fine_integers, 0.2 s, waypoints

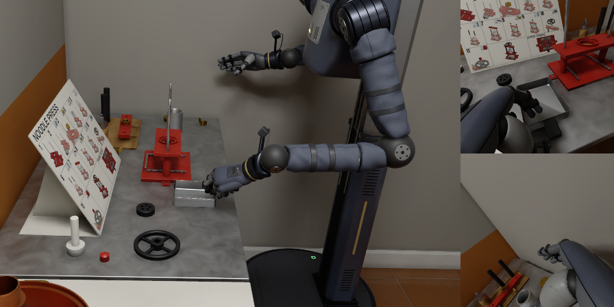R 323 -339 250, 85 35 -38, 41 -91 7, 96, tips 15 -12 123, 21 106 124, 4 106 125, -13 107 122, -28 104 102. L 368 202 49, 2 -50 -86, -100 2 -3, 41, tips 16 -21 124, 24 -78 125, 6 -78 124, -10 -40 65, -21 -39 59. Base. Camera 525 1421 738, -12 -90 -42, -99 9 9
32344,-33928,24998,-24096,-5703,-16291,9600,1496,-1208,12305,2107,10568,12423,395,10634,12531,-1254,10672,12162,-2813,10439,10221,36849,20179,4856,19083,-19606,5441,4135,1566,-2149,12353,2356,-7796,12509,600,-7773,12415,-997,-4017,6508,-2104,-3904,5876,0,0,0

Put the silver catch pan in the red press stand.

32356,-33930,24994,-24095,-5705,-16289,9600,1492,-1200,12307,2113,10562,12425,393,10631,12533,-1256,10666,12164,-2814,10435,10224,36842,18624,3406,19092,-19602,5440,4944,1542,-1424,12397,2353,-7883,12564,600,-7880,12535,-1000,-4018,6587,-2048,-3901,5985,0,0,2
